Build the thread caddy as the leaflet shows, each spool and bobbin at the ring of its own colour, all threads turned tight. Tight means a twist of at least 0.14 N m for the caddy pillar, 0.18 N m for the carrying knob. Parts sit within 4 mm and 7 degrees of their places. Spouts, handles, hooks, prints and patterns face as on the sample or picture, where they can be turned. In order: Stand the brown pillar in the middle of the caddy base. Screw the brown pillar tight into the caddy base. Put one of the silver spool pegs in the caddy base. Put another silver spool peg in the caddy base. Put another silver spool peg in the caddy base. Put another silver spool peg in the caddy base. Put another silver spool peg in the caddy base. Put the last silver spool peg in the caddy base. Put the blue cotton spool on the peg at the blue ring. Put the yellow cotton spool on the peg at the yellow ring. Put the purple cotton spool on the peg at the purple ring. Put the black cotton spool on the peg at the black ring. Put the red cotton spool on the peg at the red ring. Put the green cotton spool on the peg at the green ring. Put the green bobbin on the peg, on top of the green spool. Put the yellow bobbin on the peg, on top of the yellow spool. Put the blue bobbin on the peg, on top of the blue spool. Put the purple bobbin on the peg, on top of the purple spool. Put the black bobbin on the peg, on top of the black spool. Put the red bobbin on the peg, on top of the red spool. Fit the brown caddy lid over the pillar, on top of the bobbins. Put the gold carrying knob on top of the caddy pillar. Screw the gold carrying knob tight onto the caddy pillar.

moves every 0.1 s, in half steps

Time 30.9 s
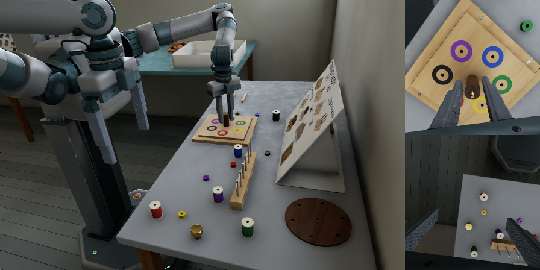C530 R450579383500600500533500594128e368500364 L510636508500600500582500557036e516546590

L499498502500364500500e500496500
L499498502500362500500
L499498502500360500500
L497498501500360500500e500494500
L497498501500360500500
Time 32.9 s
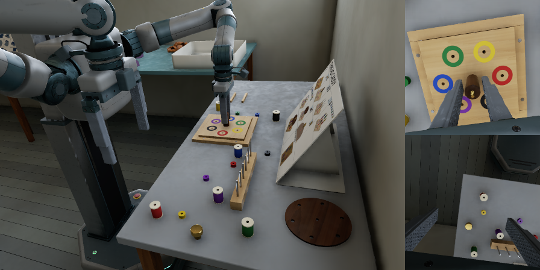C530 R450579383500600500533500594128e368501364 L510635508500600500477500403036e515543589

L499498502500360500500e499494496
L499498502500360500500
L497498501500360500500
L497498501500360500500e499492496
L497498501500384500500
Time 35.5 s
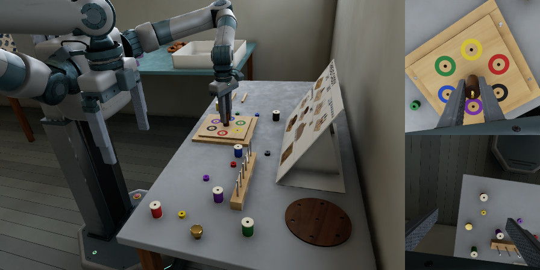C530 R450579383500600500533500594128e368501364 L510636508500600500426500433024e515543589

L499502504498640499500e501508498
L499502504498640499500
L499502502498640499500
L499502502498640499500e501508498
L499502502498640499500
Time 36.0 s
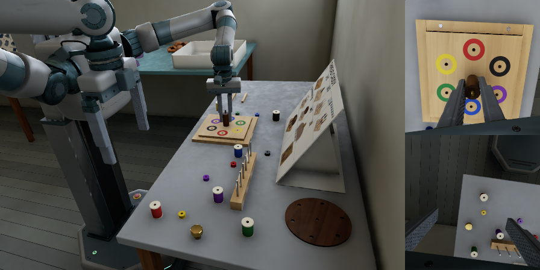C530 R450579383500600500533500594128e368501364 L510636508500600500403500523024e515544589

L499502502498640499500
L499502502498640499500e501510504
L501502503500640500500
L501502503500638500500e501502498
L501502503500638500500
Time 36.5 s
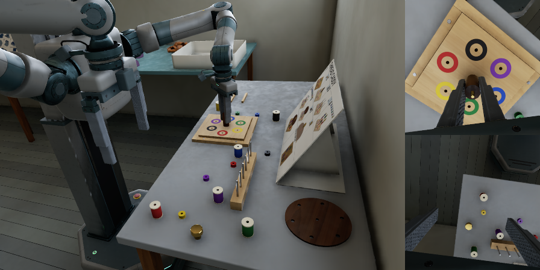C530 R450579383500600500533500594128e368501364 L510636508500600500456500590024e516545590

L501502503500638500500
L501502503500640500500e501508503
L501502503500640500500
L501502503500640500500e501504498
L499502502500640500500
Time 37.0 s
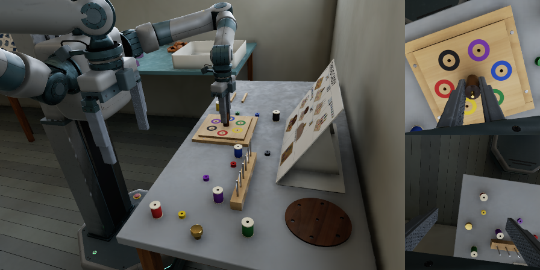C530 R450579383500600500533500594128e368500364 L510636508500600500557500582024e516546590

L500502500500640500500
L500502500500616500500
L500502500500576500500e501502496
hold
hold
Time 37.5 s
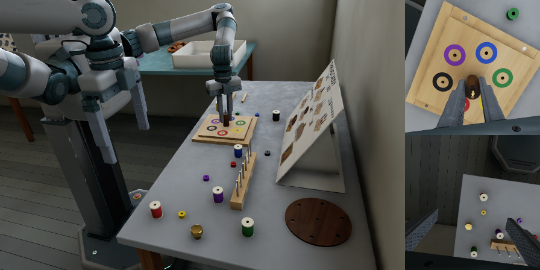C530 R450579383500600500533500594128e368501364 L510636508500600500597500525024e516546590

hold
hold
L500502500500500500512
hold
hold
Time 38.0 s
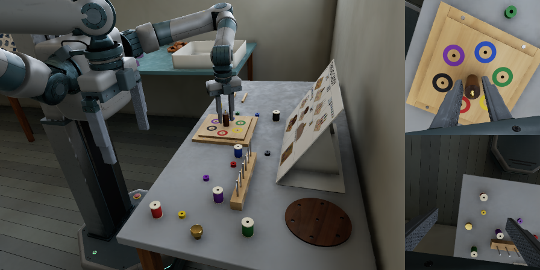C530 R450579383500600500533500594128e368501364 L510636508500600500597500524036e516546590

hold
L497498503500492500500
L499498504500456500500
L499498502500414500500
L499498502500382500500e501500498
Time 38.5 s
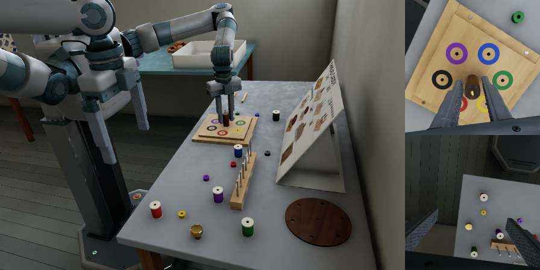C530 R450579383500600500533500594128e368501364 L510636508500600500591500541036e516547590

L499498502500368500500
L499498502500364500500e500494500
L497498501500362500500
L497498501500362500500
L497498501500362500500e500494500
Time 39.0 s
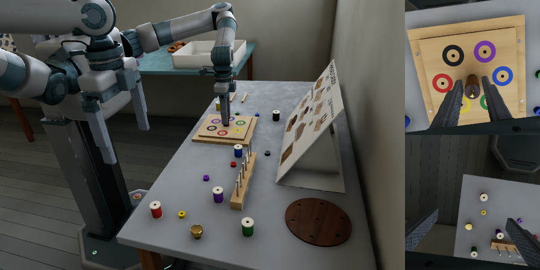C530 R450579383500600500533500594128e368501364 L510636508500600500521500598036e516546590

L499498502500362500500
L499498502498360499500
L499498502500360500500e500496500
L499498502500360500500
L499498502500362500500
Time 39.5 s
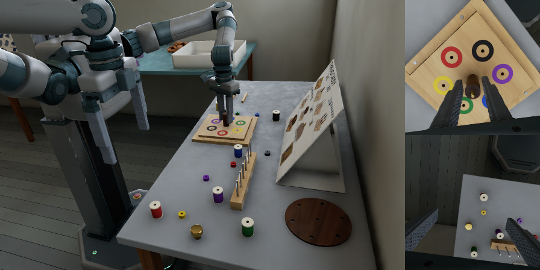C530 R450579383500600500533500594128e368501364 L510636508500600500431500573036e515545590

L497498501500362500500e500494500
L497498501500362500500
L497498501500362500500
L499498502500362500500e500496500
L499498502500362500500
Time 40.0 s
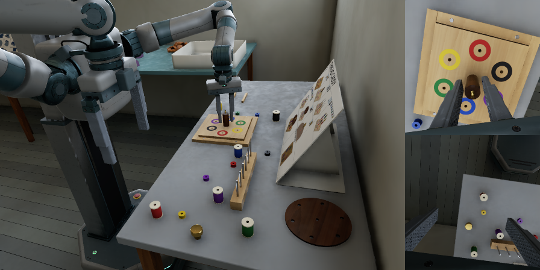C530 R450579383500600500533500594128e368501364 L510636508500600500401500485036e515544589

L499498502500362500500
L499498502500362500500e499492496
L499498502500360500500
L499498502500360500500
L497498501500362500500
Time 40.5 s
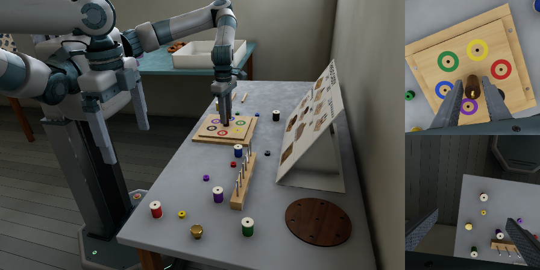C530 R450579383500600500533500594128e368501364 L510636508500600500456500410036e515543589

L497498501500368500500e500496494
L499498502500404500500
hold
L499498502
hold
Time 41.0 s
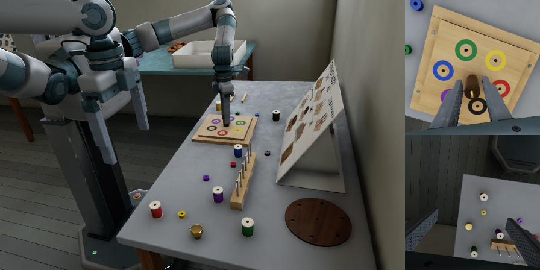C530 R450579383500600500533500594128e368501364 L510636508500600500515500401036e515542589

hold
L497500501500500500464
hold
hold
hold
L499500502500508500500
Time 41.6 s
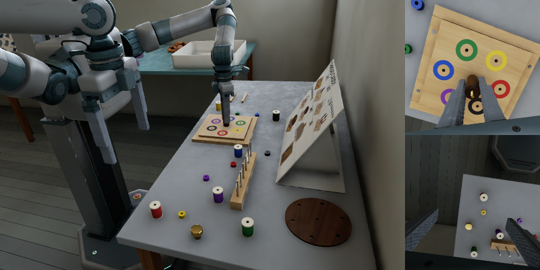C530 R450579383500600500533500594128e368501364 L510636508500600500516500401024e515542589

L499500502500544500500
L499500502500588500500
L499502502501622498500e502506501
L499502502501638498500
L499504502498642499500
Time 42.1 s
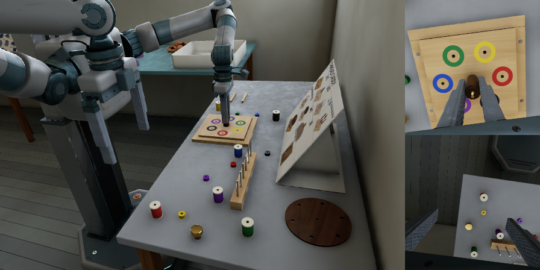C530 R450579383500600500533500594128e368501364 L510636508500600500461500408024e515543589

L499504502498644499500e501510503
L499504504498644499500
L499504504498646499500e500504500
L499504504498646499500
L499504502498646499500
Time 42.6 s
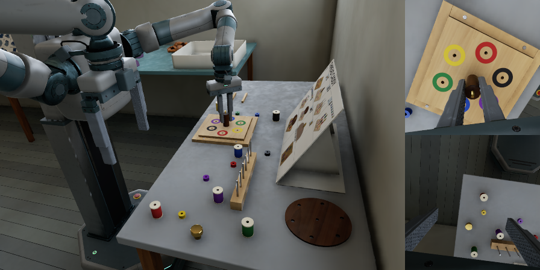C530 R450580383500600500533500594128e368501364 L510636508500600500401500484024e515544589

L499504502498644499500e501508503
L499504502498644499500
L499504502498644499500
L499504502498646499500e501508504
L501504503498646499500
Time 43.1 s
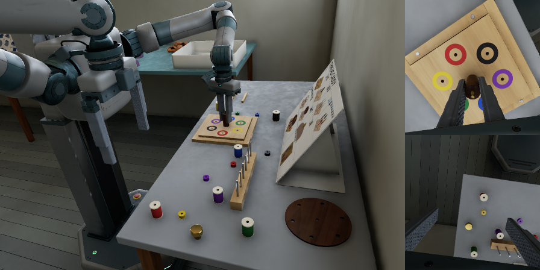C530 R450579383500600500533500594128e368501364 L510636508500600500426500568024e516545589

L501504503498646499500
L501504503500644500500e501508503
L501504503500644500500
L501504503500644500500e501502498
L499504502499638502500
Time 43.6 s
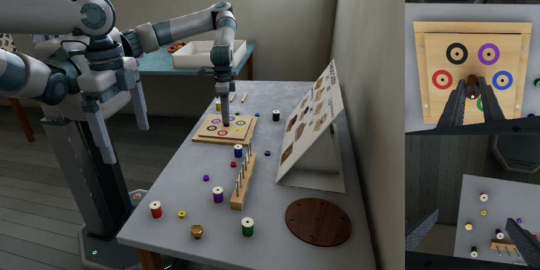C530 R450579383500600500533500594128e368501364 L510636508501600500527500596025e516546590

L499504502499602502500
L497502503500560500500
hold
hold
hold
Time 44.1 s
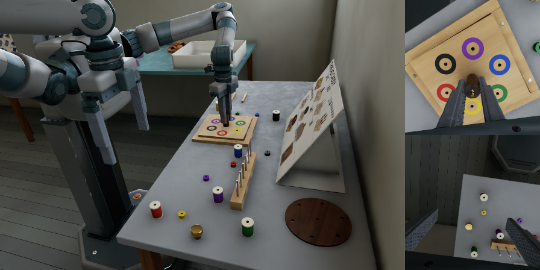C530 R450579383500600500533500594128e368501364 L510636508500600500565500576024e516546590

L499502504500504500500
hold
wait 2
L499504504500512500500
L499504504500520500500
L499504504500528500500
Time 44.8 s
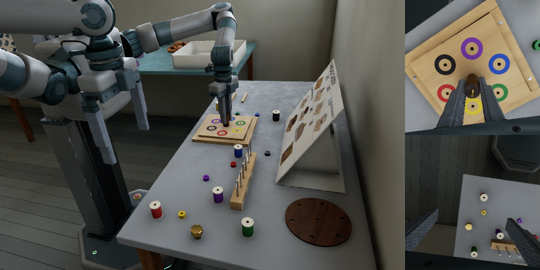C530 R450579383500600500533500594128e368501364 L510636508500600500568500573024e516546590

L498504506500532500500
L498504506500534500500
L498504506500534500500
L499504504500532500500
L499504504500532500500
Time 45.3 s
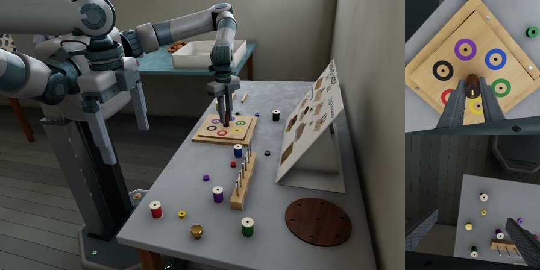C530 R450579383500600500533500594128e368501364 L510636508500600500582500557024e516547590

L499504504500532500500
L499504504500532500500e501498498
L499504504500524500500
hold
hold
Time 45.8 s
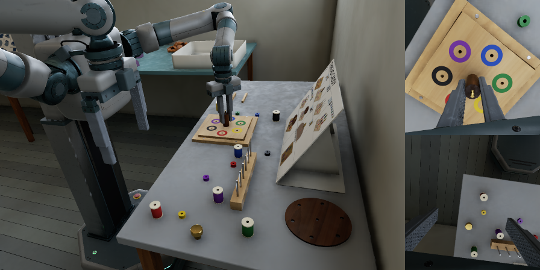C530 R450579383500600500533500594128e368500364 L510636508500600500590500543024e516546590

hold
hold
L499502504500502500512
hold
hold
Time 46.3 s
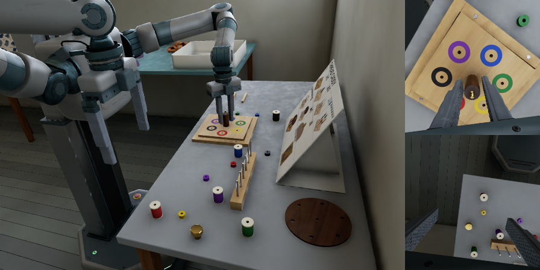C530 R450580383500600500533500594128e368501364 L510637508500600500591500542036e516546590

hold
L499488502
L499470502
L499440502
L497408501
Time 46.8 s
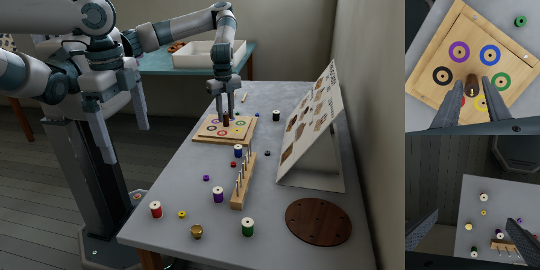C530 R450579383500600500533500594128e368500364 L510633508500600500591500542036e515544591

L497392508
L496394516500496500500e481442523
L492412540500490500500e476452538
L488438568500480500500e469468568
L485460599502470501516e461484596
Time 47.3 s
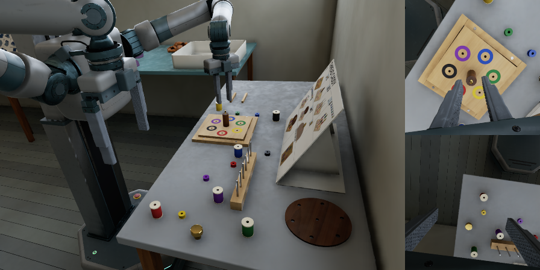C530 R450580383500600500533500594128e368501364 L510614513501600500589500546036e511534597

L481474623501464503500e451500618
L480480637501460503500e438504629
L479482641500458500500
L476482642500456500500
L476482642500456500500
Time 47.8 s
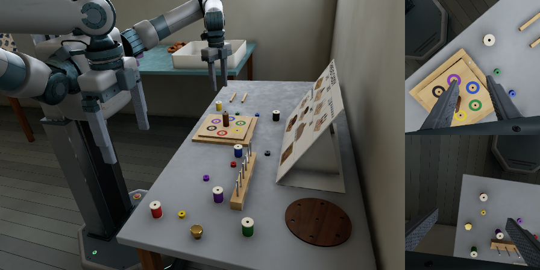C530 R450579383500600500533500594128e368501364 L506610539500600499573500568052e498535624

L476482642502456501500
L478484643502458501500
L479484641502458501500e391544614
L479482641502458501500
L478486630502460501500
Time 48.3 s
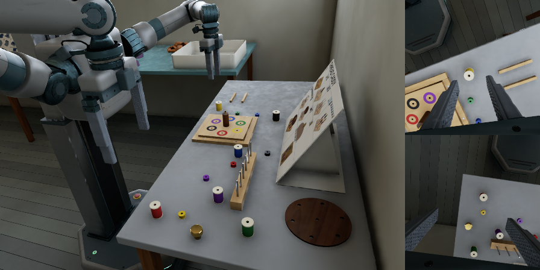C530 R450579383500600500533500594128e368501364 L502606567500600499550501587052e477544649

L482492615502464501500
L485504588502474501500
L491518559502482501500
L495522532
L497518514
